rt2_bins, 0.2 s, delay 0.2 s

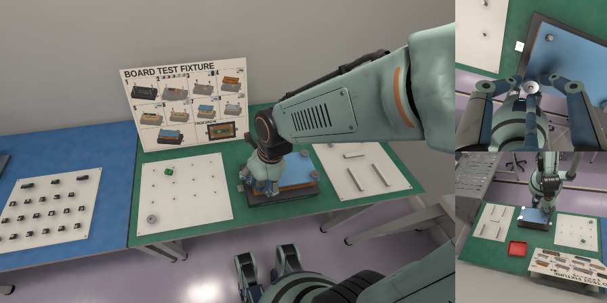R 277 60 116, -1 0 -100, -20 -98 0, 36, tips 0 -26 146, 22 13 147, -23 13 147. Base. Head -10 56. Camera 50 198 643, 55 -10 -83, -17 -98 0

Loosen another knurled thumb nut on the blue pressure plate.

0 128 128 128 128 129 83 191 128 128 128 128 128 128 128 128 128 128 128 128 128 128
